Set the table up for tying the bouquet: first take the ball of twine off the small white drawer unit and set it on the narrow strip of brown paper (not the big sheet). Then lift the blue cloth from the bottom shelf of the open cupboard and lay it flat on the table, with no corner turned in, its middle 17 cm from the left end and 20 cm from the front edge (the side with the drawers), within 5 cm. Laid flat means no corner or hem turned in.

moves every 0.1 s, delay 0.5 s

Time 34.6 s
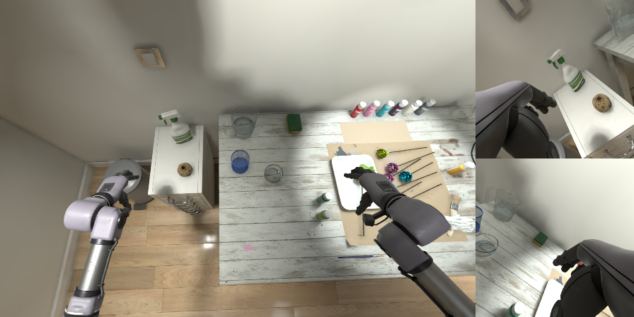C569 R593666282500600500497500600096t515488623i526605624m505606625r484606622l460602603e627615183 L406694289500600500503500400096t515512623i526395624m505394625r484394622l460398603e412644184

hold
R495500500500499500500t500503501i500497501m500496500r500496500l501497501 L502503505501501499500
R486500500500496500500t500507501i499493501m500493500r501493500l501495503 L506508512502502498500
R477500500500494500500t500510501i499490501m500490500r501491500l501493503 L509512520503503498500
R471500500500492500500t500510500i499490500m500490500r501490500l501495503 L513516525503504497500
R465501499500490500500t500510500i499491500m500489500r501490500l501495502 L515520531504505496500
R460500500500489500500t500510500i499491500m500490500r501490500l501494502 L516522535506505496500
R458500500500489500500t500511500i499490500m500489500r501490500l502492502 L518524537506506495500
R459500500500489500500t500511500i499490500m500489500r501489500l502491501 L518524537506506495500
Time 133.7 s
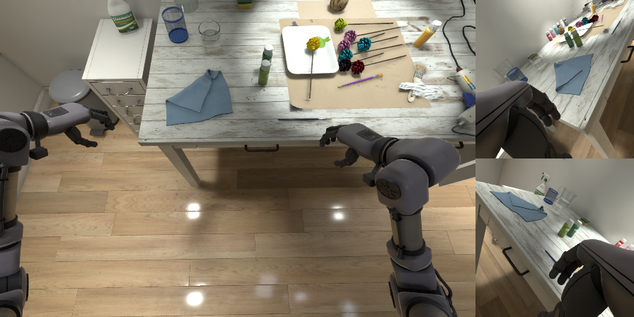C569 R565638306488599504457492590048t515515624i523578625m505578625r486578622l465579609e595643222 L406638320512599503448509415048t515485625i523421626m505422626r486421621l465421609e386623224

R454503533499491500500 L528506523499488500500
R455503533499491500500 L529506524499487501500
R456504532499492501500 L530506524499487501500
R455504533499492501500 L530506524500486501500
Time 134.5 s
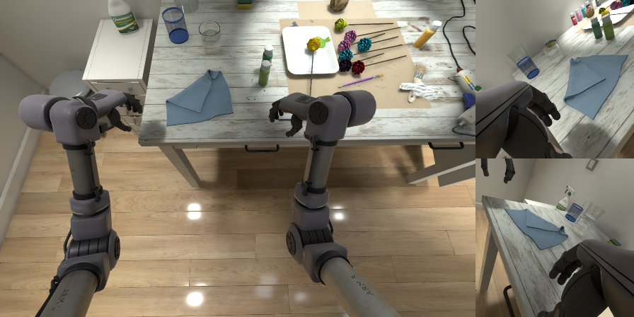C569 R530641331486599496437494578048t515515624i523578625m505578625r486578622l465579609e541638250 L426642337511599504477506403048t515485625i523421626m505422626r486421621l465421609e425638244

R460506531499491501500 L517515513500496500500
R465508527499492502500 L516518512
R470515522500495501500 L513519509
R475522518 L509518506
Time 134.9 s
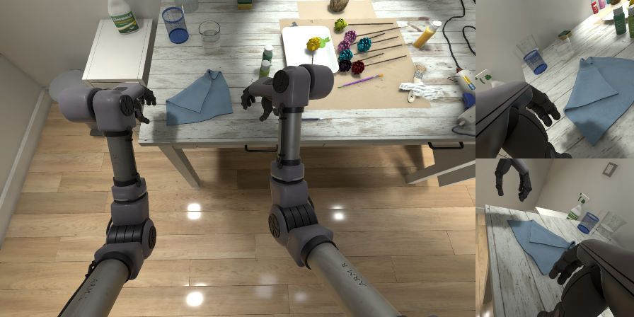C569 R511643345486599492428495569048t515515624i523578625m505578625r486578622l465579609e532627260 L435644343510599504494505400048t515485625i523421626m505422626r486421621l465421609e442638249

R483525512 L506516503
R489525509 L504515502
R495520506 L503511502
R498514503501501501500 L502507501
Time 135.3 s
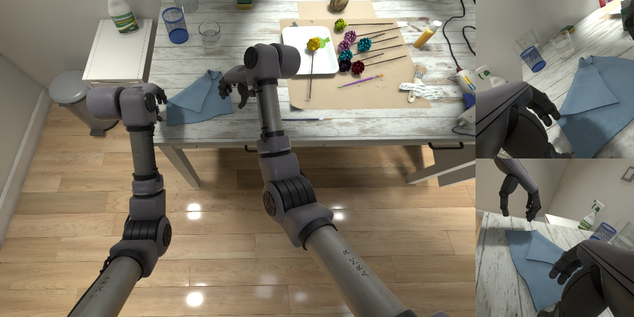C569 R495647356486598488420496560048t515515624i523578625m505578625r486578622l465579609e529614270 L441651348509599505498505400048t515485625i523421626m505422626r486421621l465421609e450638250

R500507502 L501503500
hold
hold
hold
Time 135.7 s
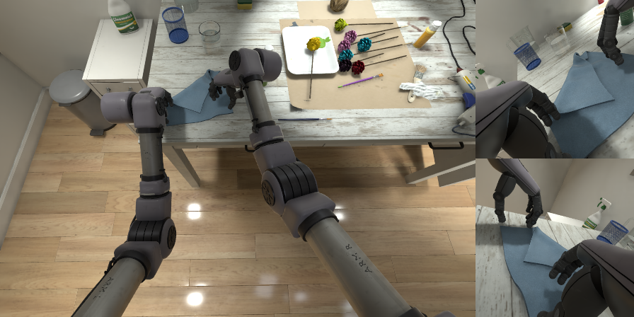C569 R489656360486598489420496560048t515515624i523578625m505578625r486578622l465579609e528609273 L443657350509599505497505400048t515485625i523421626m505422626r486421621l465421609e451638249

hold
R500501500 L500501501
R500504499 L500504501
R501508499 L500508502
R501509499 L501510501
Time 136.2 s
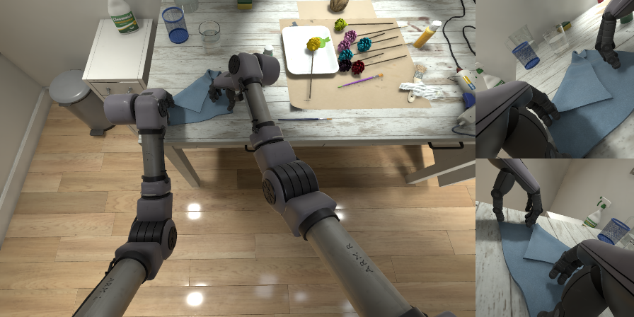C569 R489658360485598489421495561048t515515624i523578625m505578625r486578622l465579609e528609273 L443658350509599505497505400048t515485625i523421626m505422626r486421621l465421609e452638249

R500509499 L501509501
R500507499 L501506501
Rt499500500 L501507500
L501506498t501497500m500499500
Rt498501500 L501505497
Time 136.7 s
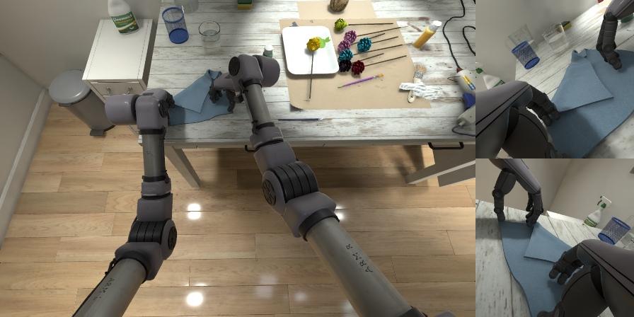C569 R489660360485598489421495561048t515515624i523578625m505578625r486578622l465579609e529610273 L443660350509599505497505400048t515485625i523421626m505422626r486421621l465421609e452639249

Lt501496500
R501505498t498502501r500501500 Lt501496500
Lt501496500
hold
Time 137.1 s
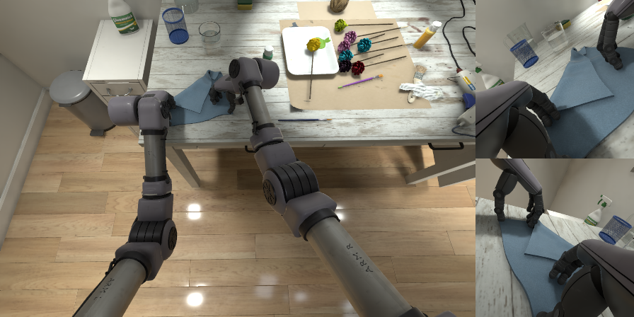C569 R489661360486598490421495561049t516514624i523578625m505578625r486578622l465579609e529610273 L443661351509599505498505400050t515487624i523421626m505422625r486421621l465421609e452638249

Rt498502500i500498500m500499500r500498500l500498500 Li500502500m500502500r500502500l500502500
R500505498t499505500i500495500m500495500r500495500l501495500 L501504499t500494500i499505500m500505500r500505500l501505500
R500504498l501495500 L502504499i499505500m500505500l501505500
R499504498i500495500m500495500r500495500l501495500 Li499506500m500505500r500505500l501505500
Rt499506499i500495500m500495500r500495500l501495500 L502504499t501495500i499506500m500505500r500505500l501505500
R498503497i500495500m500495500r500495500l501495500 L502503499t501495500i499506500m500505500r500505500l501505500
Rt499506500i500495500m500495500r500495500l501495500 L502504499t501495500i499506500m500505500r500504500l501505500
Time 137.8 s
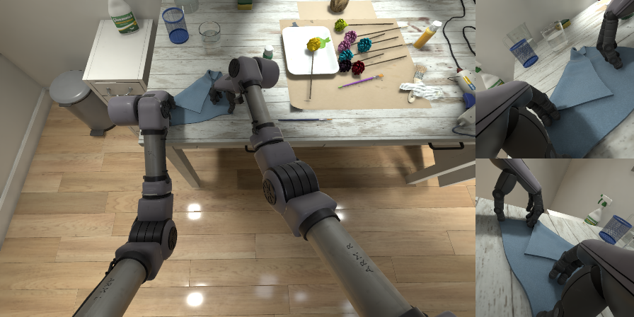C569 R489661360486598489421495561046t516515625i523576625m505577625r487577622l466577609e529609273 L443661351509599504497505400047t515486624i523424626m505423625r487424621l466423609e452638249

R498503498t500505500i500495500m500495500r500495500l501495500 L502504499t501495500i499506500m500505500r500504500l501505500
Rt500505500i500495500m500495500r500495500l501495500 L502504499t501494500i499506500m500505500r500504500l501505500
R498504498t500506500i500495500m500495500r500494500l501495500 L503504499i499507500m500505500r500504500l501505500
Rt500505500i500495500m500495500r500494500l501495500 Lt500494500i499507500m500505500r500504500l501505500
